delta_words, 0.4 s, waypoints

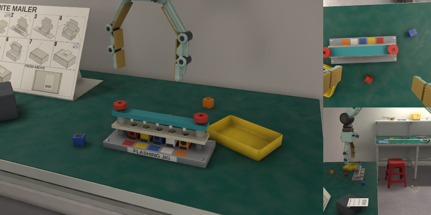R -33 250 749, 0 100 0, -85 0 52, 155. Camera 416, 0 42 91, 100 1 0

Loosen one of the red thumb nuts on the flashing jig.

R left 12 up 4 near 6 cw 34 close 69
